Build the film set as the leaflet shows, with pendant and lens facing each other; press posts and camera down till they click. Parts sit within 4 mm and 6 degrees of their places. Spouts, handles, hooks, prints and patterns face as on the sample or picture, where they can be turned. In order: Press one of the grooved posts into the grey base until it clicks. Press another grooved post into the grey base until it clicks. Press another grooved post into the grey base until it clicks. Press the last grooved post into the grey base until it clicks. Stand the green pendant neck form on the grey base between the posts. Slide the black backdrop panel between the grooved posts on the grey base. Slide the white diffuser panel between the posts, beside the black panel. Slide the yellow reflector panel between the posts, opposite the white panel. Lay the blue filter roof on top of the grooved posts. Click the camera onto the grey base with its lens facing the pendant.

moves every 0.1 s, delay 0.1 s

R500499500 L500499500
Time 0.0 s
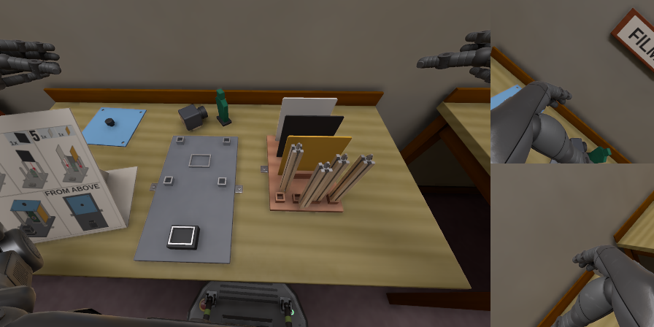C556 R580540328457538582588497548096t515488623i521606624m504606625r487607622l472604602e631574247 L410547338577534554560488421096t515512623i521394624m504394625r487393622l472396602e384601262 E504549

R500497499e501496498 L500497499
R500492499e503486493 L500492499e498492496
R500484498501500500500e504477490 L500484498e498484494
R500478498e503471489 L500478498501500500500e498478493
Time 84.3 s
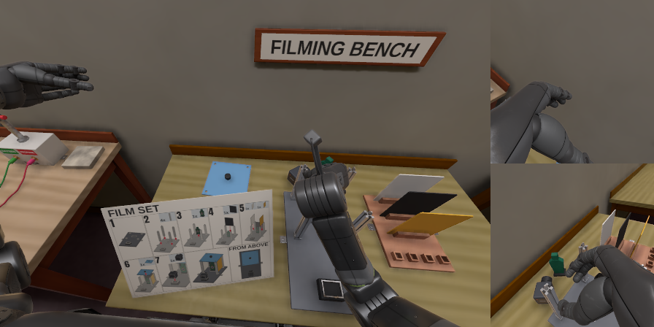C549 R548608334484575564597501523036t515521624i523572625m506572625r490540566l478539559e568630259 L411551353577534554560488421096t515512623i521394624m504394625r487393622l472396602e383601269 E504549

hold
hold
hold
hold
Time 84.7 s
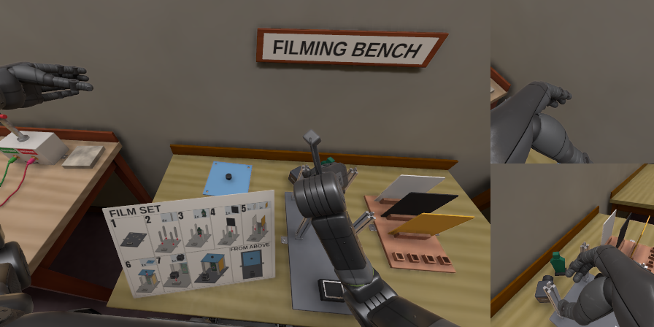C549 R549608334484575564597500523036t515521624i523572625m506572625r490540566l478539559e569630259 L412551353577534554560488421096t515512623i521394624m504394625r487393622l472396602e384601269 E504549

hold
E488499
E462497
E428494
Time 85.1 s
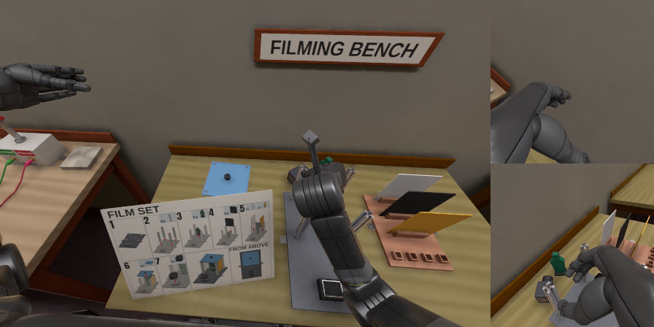C549 R544608336481575563596500528036t515521624i523572625m506572625r490540566l478539559e568630262 L406551349575534557564488424096t515512623i521394624m504394625r487393622l472396602e382601263 E501549

E400492
E388491
E398492
E426494
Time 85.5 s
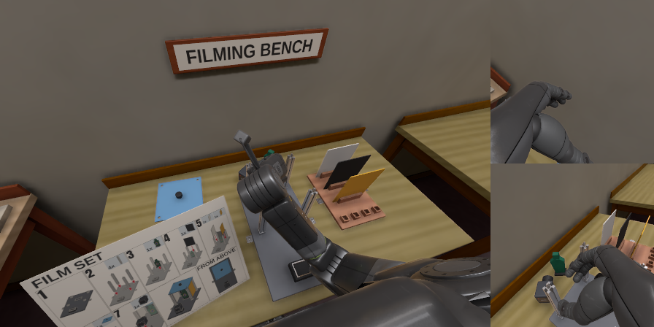C547 R496609345457575550576501565036t515521624i523572625m506572625r490540566l478539559e548631288 L365552300544534583590488457096t515512623i521394624m504394625r487393622l472396602e379602212 E477547

hold
hold
hold
hold
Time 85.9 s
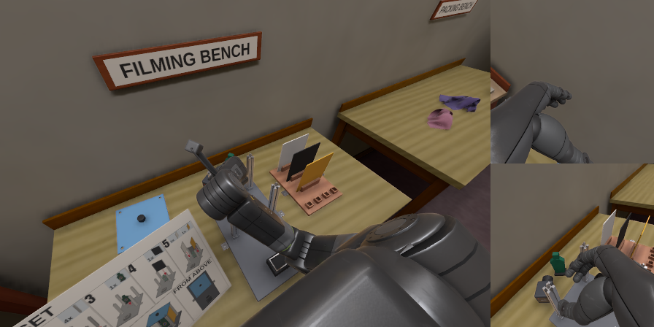C547 R480609343450575544566500575036t515521624i523572625m506572625r490540566l478539559e540631294 L357552280532534588595488470096t515512623i521394624m504394625r487393622l472396602e383602195 E469546

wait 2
Ri500501500m500501500
R501500503499497499500t500494500i500507500m500507500
R501501506498493497500
R502501509497488496500i500505500
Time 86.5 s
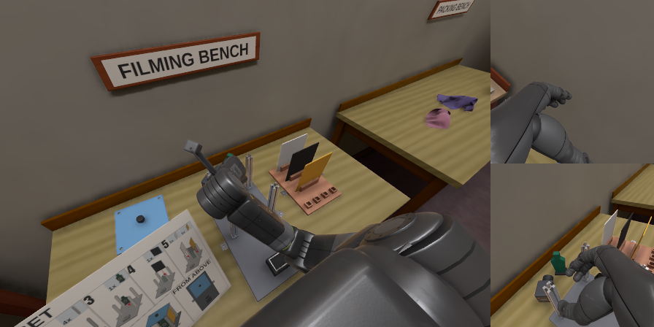C547 R479609344450577540562500578044t515518624i524577625m506577625r490540566l478539559e541630295 L357552279532534589595488470096t515512623i521394624m504394625r487393622l472396602e383602195 E469546

R502502511496485494500
R502502512496484493500
R502502512496483493500
R502502512496483493500
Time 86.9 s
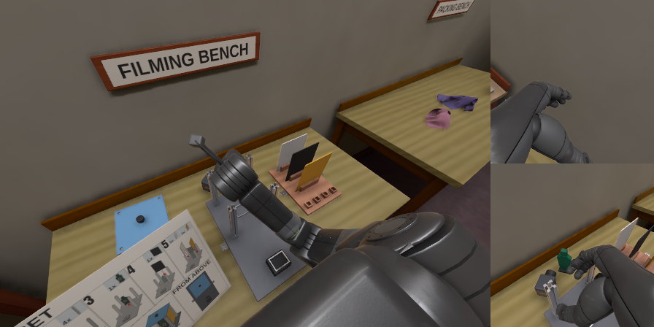C547 R480611348450583524543500590048t515516624i524578625m506579625r490540566l478539559e545628300 L357552279532534589595488470096t515512623i521394624m504394625r487393622l472396602e383602194 E469546

R501502512497483493500e513491517
R501502513498483492500
R502502513498483492500
R502502513499483492500
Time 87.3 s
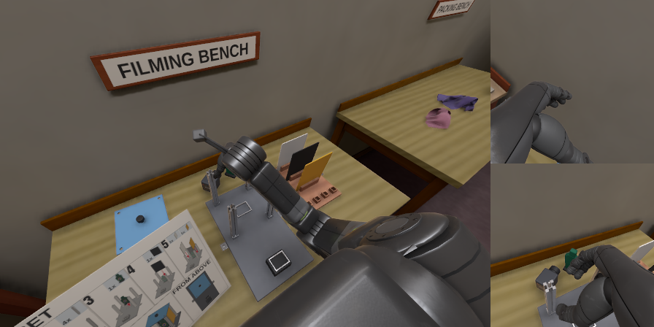C547 R480612353456589508520500598048t515515624i524578625m506579625r490540566l478539559e550624306 L357552279532534589595488470096t515512623i521394624m504394625r487393622l472396602e383602194 E469546

R501503513499483492500
R501505513500483492500
R501506514500483492500
R501507515501483492500
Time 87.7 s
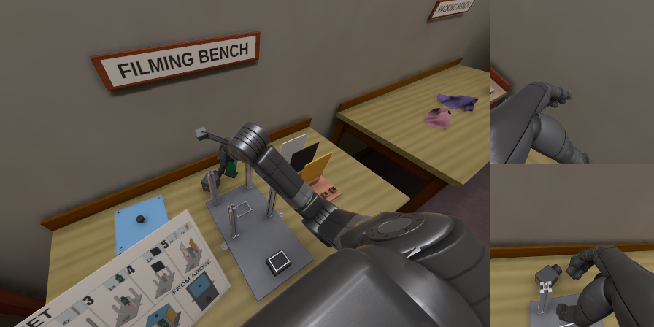C547 R480614357465594499497500600048t515515624i524578625m506579625r490540566l478539559e553621311 L357552279532534589595488470096t515512623i521394624m504394625r487393622l472396602e383602194 E469546

R500508517501484493500
R500509518502484493500
R501510520502483492500
R501512523503483492500
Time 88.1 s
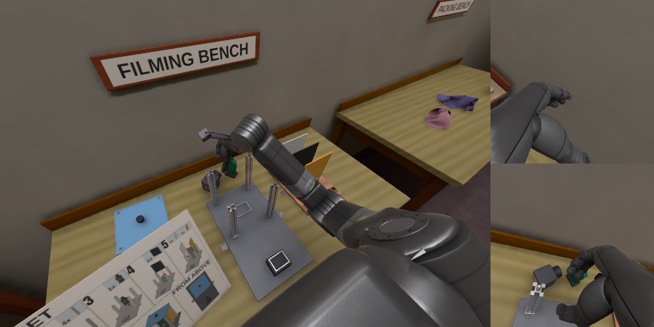C547 R481618365479597493470500596048t515515624i524578625m506579625r490540566l478539559e558616317 L357552279532534589595488470096t515512623i521394624m504394625r487393622l472396602e383602194 E469546

R501513525503483493500
R501513528504483493500
R502514532504483493500
R502514534505484493500
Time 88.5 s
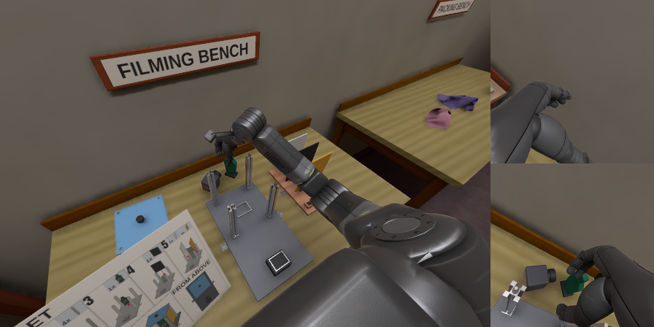C547 R481625377492599494447501585048t515515624i524578625m506579625r490540566l478539559e559610322 L357552279532534589595488470096t515512623i521394624m504394625r487393622l472396602e383602194 E469546

R502513534505484494500
R502513532506483494500
R503512529506483495500
R503511524507483495500
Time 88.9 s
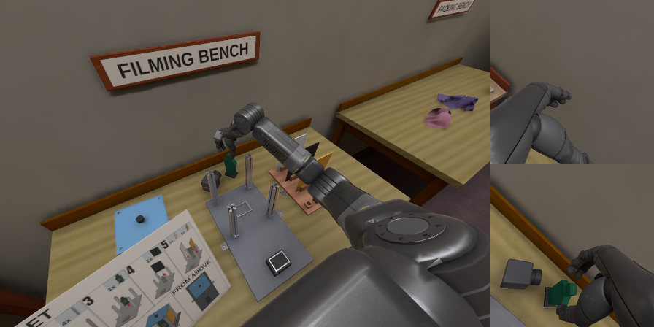C547 R482630391501600500428501570048t515515624i524578625m506579625r490540566l478539559e557605326 L357552279532534589595488470096t515512623i521394624m504394625r487393622l472396602e383602194 E469546

R502509520507483495500
R502508514507483495500
R501507509507484496500
R502506505506487497500
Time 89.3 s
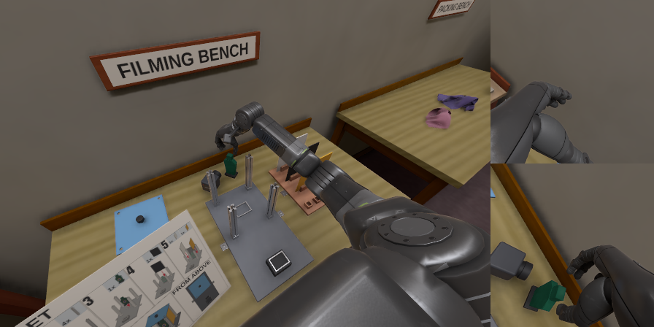C547 R483634398507599511414501551048t515515624i524578625m506579625r490540566l478539559e555602329 L357552279532534589595488470096t515512623i521394624m504394625r487393622l472396602e383602194 E469546

R501504502504491499500
hold
R501500499501498500500
hold
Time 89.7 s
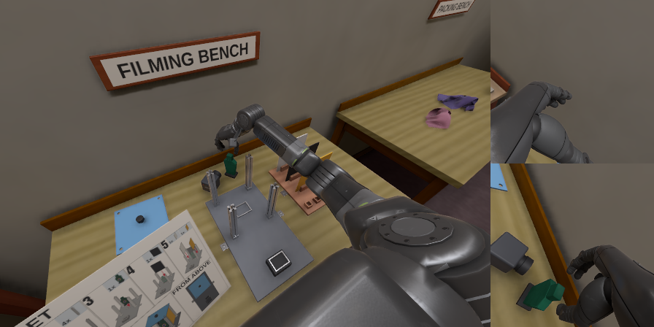C547 R483636399507599516410500543048t515515624i524578625m506579625r490540566l478539559e556602329 L357552279532534589595488470096t515512623i521394624m504394625r487393622l472396602e383602194 E469546

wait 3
R501499498
R500498498
hold
hold
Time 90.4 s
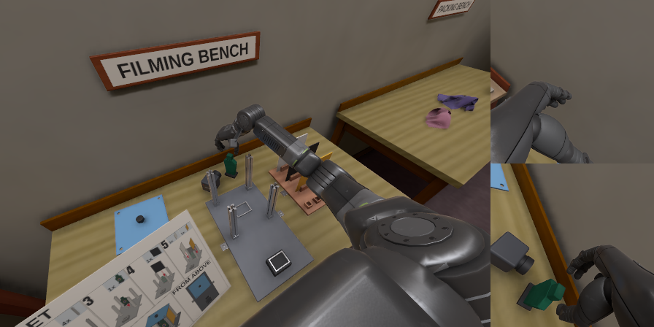C547 R483635398507598516410500543048t515515624i524578625m506579625r490540566l478539559e556602329 L357552279532534589595488470096t515512623i521394624m504394625r487393622l472396602e383602194 E469546

R501499499
hold
R502502499t500507500i500495500m500495500
R502507500
R502513501m500495500
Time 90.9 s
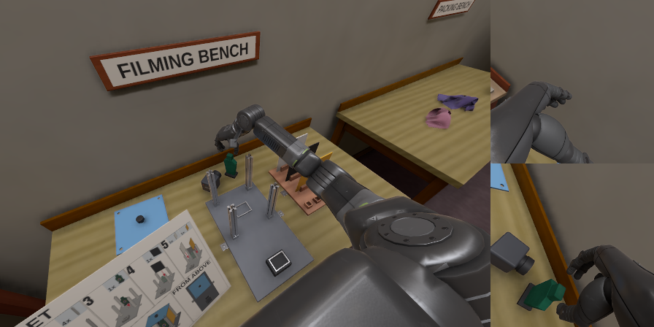C547 R483637398507598516410500543040t515520625i524575625m506575625r490540566l478539559e556603329 L357552279532534589595488470096t515512623i521394624m504394625r487393622l472396602e383602194 E469546

R501517501t500505500i500495500m500495500
R501517502t500504500m500495500
R502515501t500504500i500496500m500495500
R502510500t500504500i500495500m500495500
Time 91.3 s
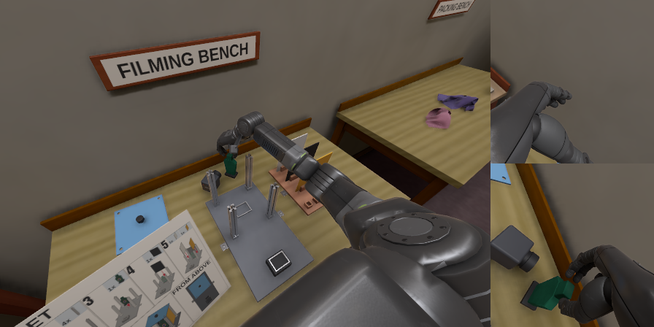C547 R483643399507598516410500543031t515524625i524570625m506570625r490540566l478539559e555604328 L357552279532534589595488470096t515512623i521394624m504394625r487393622l472396602e383602194 E469546

Rt500504500m500495500
Rt500505500i500495500m500495500
Rt500505500i500495500m500495500
Rt500500499i500495500m501500500
R501499500t500504499i500499500m500498499
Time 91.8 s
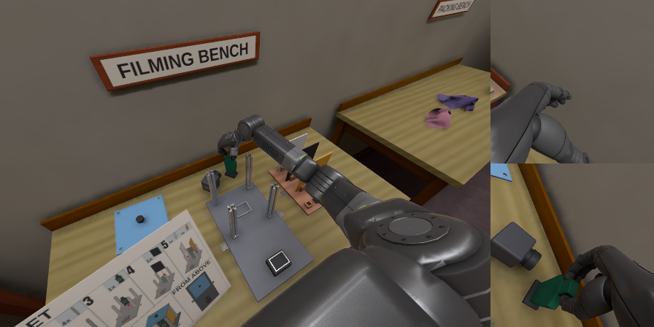C547 R483645399507598516410500543022t515528625i524565626m506565626r490540566l478539559e555605327 L357552279532534589595488470096t515512623i521394624m504394625r487393622l472396602e383602194 E469546

Rt501509497i499498499m500496498r500500498l501500499
Rt501515496i499497498m500494497r500500497l501500497
Rt501513497m500494498
Ri500494498r500500497
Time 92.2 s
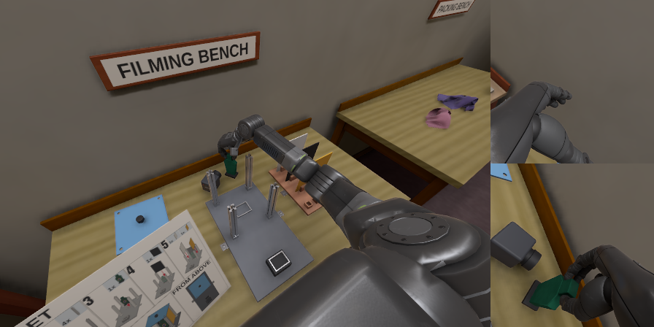C547 R483645399507598516410500543021t515529624i523565625m506565625r490540563l479539557e555605327 L357552279532534589595488470096t515512623i521394624m504394625r487393622l472396602e383602194 E469546

Rr500500497l501501498
Rl501501498
R501496500r500500497l500501498
R501490500
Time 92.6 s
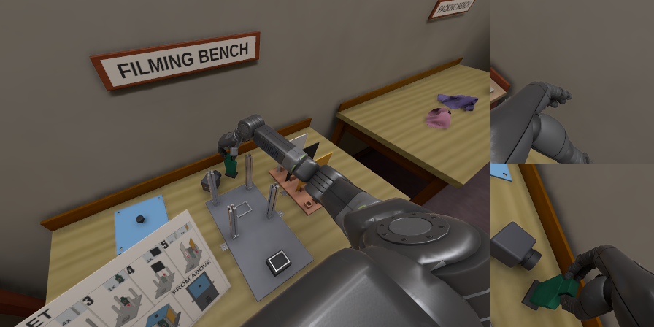C547 R483645399508598516410500543020t515529624i524565625m506565625r491540560l479540555e555605327 L357552279532534589595488470096t515512623i521394624m504394625r487393622l472396602e383602194 E469546

R500481500i499495499r500501497l500500498
R500473499
R501472499l500501498
R502476499r499501498
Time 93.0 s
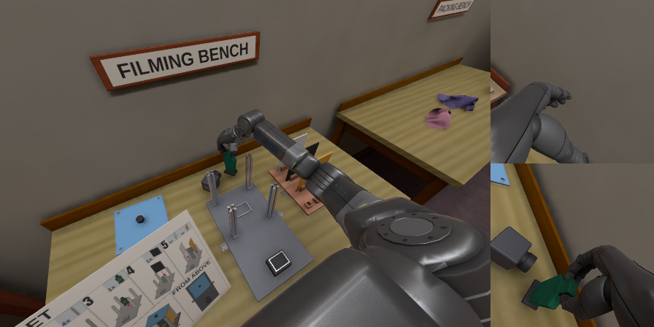C547 R483637399507598516410500543021t515530624i524565625m506565626r491541558l479540553e556602329 L357552279532534589595488470096t515512623i521394624m504394625r487393622l472396602e383602194 E469546

R501486499
hold
R501497500
hold
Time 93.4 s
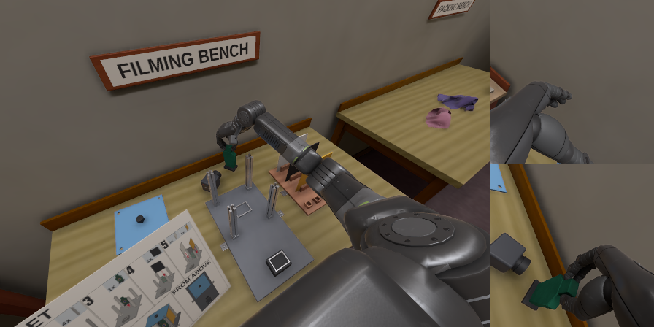C547 R483633399507598516410500543021t515530624i524565625m506565626r490542556l478541552e556601330 L357552279532534589595488470096t515512623i521394624m504394625r487393622l472396602e383602194 E469546

R501498499
R501497499500502500500
R501495499500506500500
R502493500500511500500
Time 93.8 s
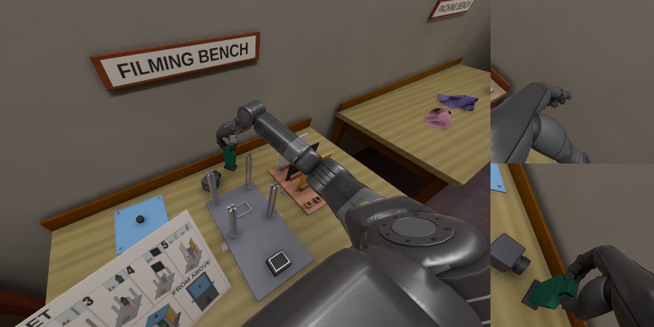C547 R483632399508598515411500545021t515530624i524565625m506565626r490542556l478541552e556601330 L357552279532534589595488470096t515512623i521394624m504394625r487393622l472396602e383602194 E469546

R505493501500515500500
R508493501501518500500
R512495501501519500500
R517496502500520500500
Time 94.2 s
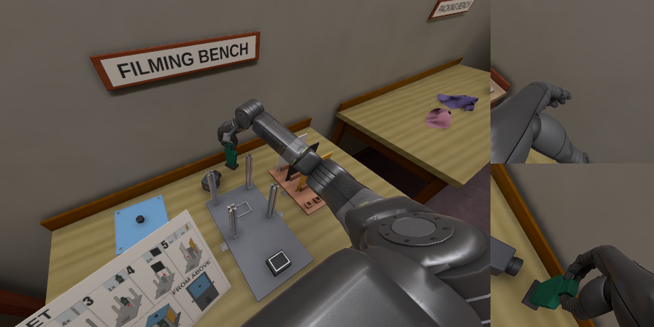C547 R486630400511598514423500564021t515530624i524565625m506565626r490542556l478541552e556602329 L357552279532534589595488470096t515512623i521394624m504394625r487393622l472396602e383602194 E469546

R521498502500520500500
R525500500500519500500
R528502497500519500500
R532503492500519500500
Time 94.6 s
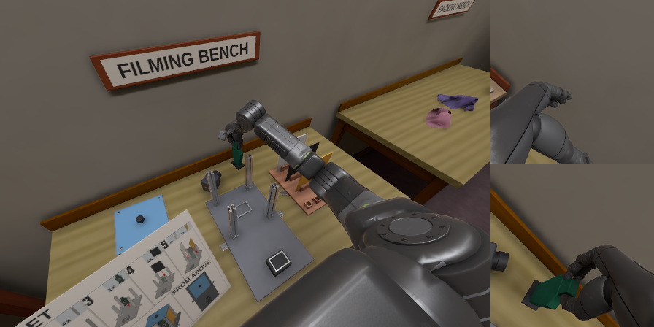C547 R495630400514598510444500583021t515530624i524565625m506565626r490542556l478541552e560604326 L357552279532534589595488470096t515512623i521394624m504394625r487393622l472396602e383602194 E469546

R533503487501519499500
R534503480500519499500
R534502473500519500500
R531502466500519500500e524507483
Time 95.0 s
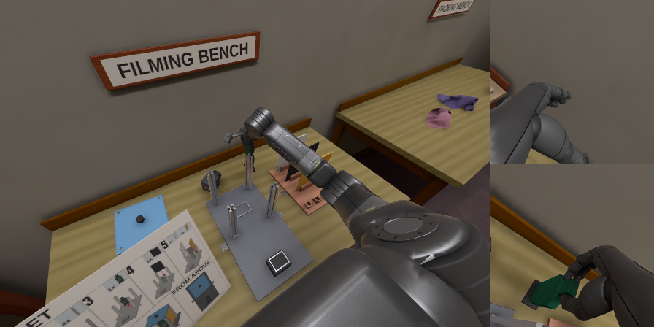C547 R508632394517598506469499595021t515530624i524565625m506565626r490542556l478541552e569608320 L357552279532534589595488470096t515512623i521394624m504394625r487393622l472396602e382602194 E469546

R526501462500520499500e519507483
R520501459500520499500e512509484
R512501458499519499500
R503501459499519499500
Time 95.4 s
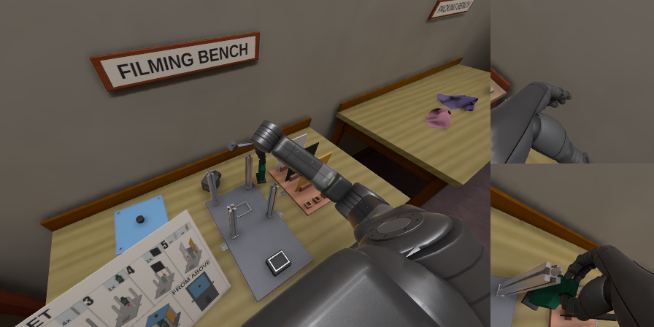C547 R518633378518598502497498600021t515530624i524565625m506565626r490542556l478541552e575612313 L357552279532534589595488470096t515512623i521394624m504394625r487393622l472396602e382602194 E469546

R494500462499519500500
R484498471500515501500e487497511
R484499481499511500500e506464535
R491500488499509499500e513447544
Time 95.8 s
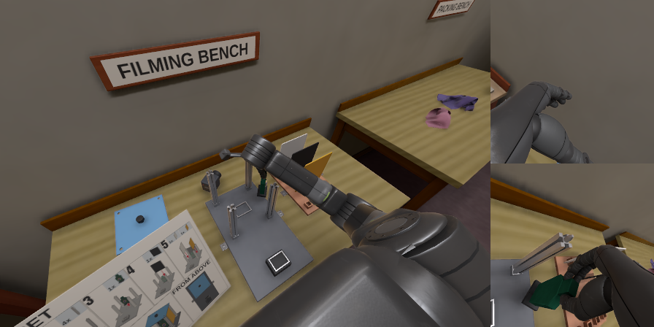C547 R514633364517599499521498598021t515530624i524565625m506565626r490542556l478541552e572609318 L357552279532534589595488470096t515512623i521394624m504394625r487393622l472396602e383602194 E469546

R496501490498509499500e507450537
R494501490498508500500e498458530
R491499490499509500500e490459528
R486500488499512500500e480457529
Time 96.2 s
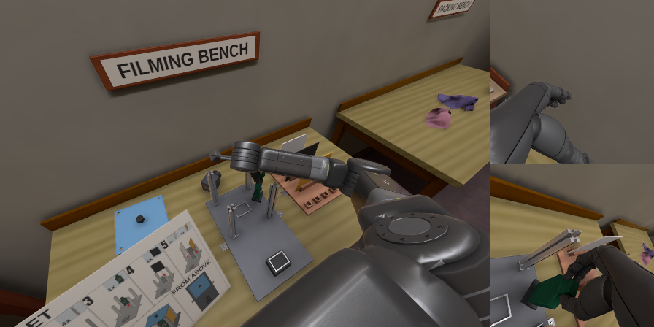C547 R511634359517598495533499595021t515530624i524565625m506565626r490542556l478541552e572591331 L357552279532534589595488470096t515512623i521394624m504394625r487393622l472396602e382602194 E469546

R483499487499515500500e470457528
R481500487500517500500e464463523
R481500488500518499500e462469518
R482500490500519499500e463479512
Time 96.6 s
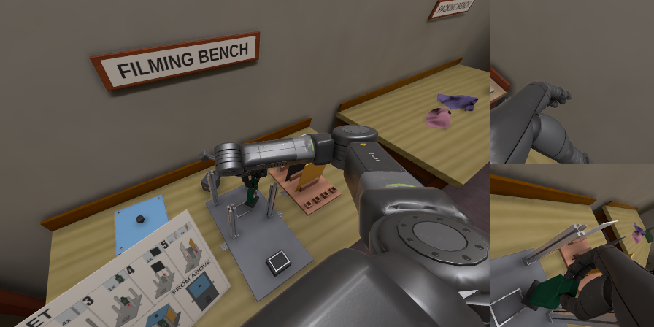C547 R505634354516598492550499587020t515530624i524565625m506565626r490542556l478541552e563578339 L357552279532534589595488470096t515512623i521394624m504394625r487393622l472396602e383602194 E469546

R485500492500520500500e468484508
R488501494500520500500e474488505
R491502496500519500500e478490503
R495502497500517500500e482491502
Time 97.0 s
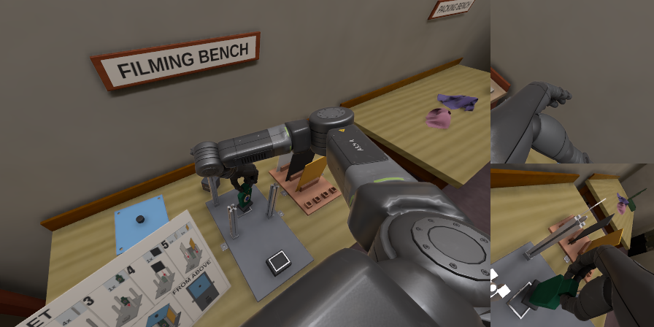C547 R498635351514598487574498567020t516530624i524565625m506565626r490542556l478541552e547570343 L357552279532534589595488470096t515512623i521394624m504394625r487393622l472396602e383602194 E469546

R498501498500515500500e488489502
R500504499500510500500
R500507500500505501500t502511497m499493497r500501499l500501499e495497500
R502506500e498498500
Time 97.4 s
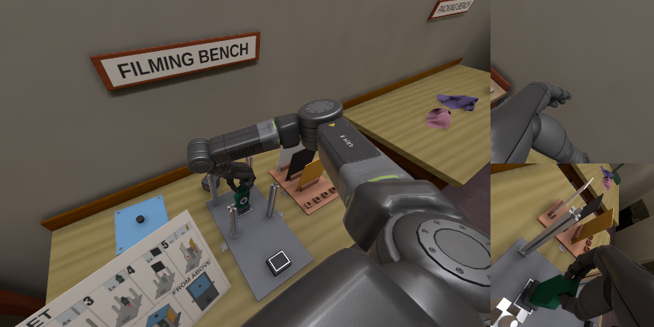C547 R496637350512598485585498553020t515530624i524565625m506565626r490542556l478541552e544567344 L357552279532534589595488470096t515512623i521394624m504394625r487393622l472396602e383602194 E469546

Re499496501
hold
R501498499
hold
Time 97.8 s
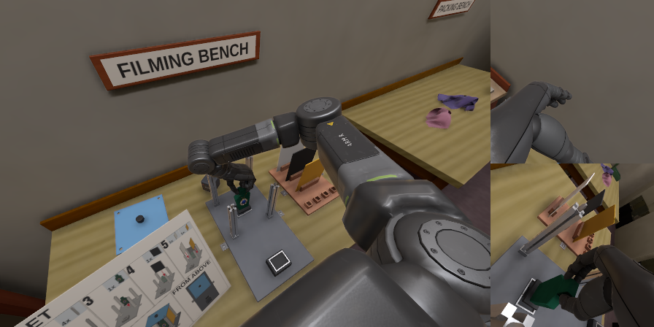C547 R496638350511598485586498552020t517529624i524565625m506564625r490543555l478542551e543566344 L357552279532534589595488470096t515512623i521394624m504394625r487393622l472396602e382601194 E469546

hold
R501500500
R502502499500497502500t499511497i499494498m500494498
R502504499500495503500e504496500
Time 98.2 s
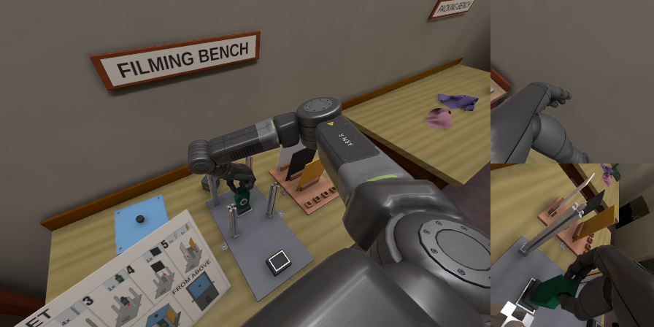C547 R496638350511598485586498552020t517529624i524565625m506564625r490543555l478542551e543566344 L357552279532534589595488470096t515512623i521394624m504394625r487393622l472396602e383601194 E469546

R502505499e501493501
R501504500e497493501
R501505499
R501498500
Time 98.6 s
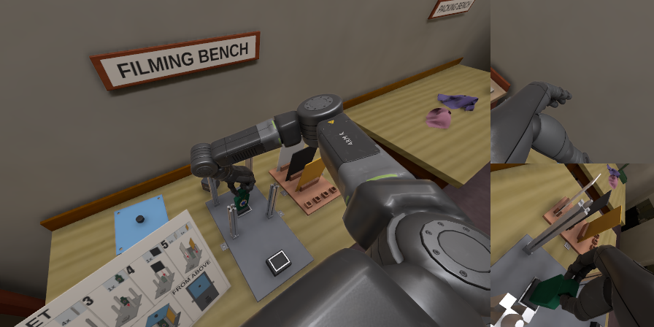C547 R496640350509599486583500555020t515529624i524564625m506564625r490543555l478542551e543564344 L357552279532534588595488470096t515512623i521394624m504394625r487393622l472396602e383602194 E469546

hold
hold
L502499500
hold
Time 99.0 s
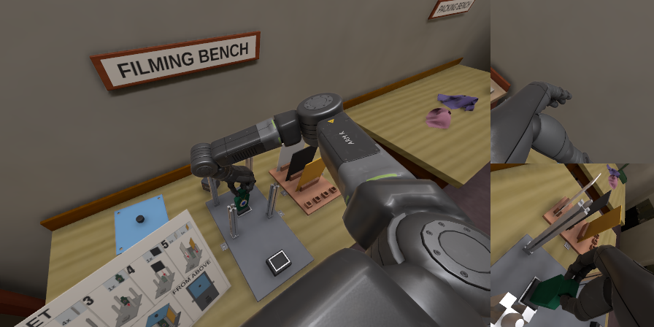C547 R497640350509599485583500555020t515529624i523564625m506564625r490543555l478542551e543564344 L357552279532534589595488470096t515512623i521394624m504394625r487393622l472396602e383602194 E469546

hold
R501495499
R501493499
R501494500e501493501
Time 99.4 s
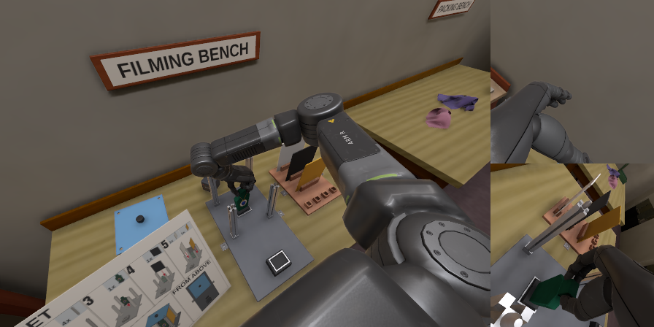C547 R496639350509599486583500555020t515529624i524564625m506564625r490543555l478542551e543564344 L357552279532534589595488470096t515512623i521394624m504394625r487393622l472396602e383602194 E469546

hold
hold
hold
hold
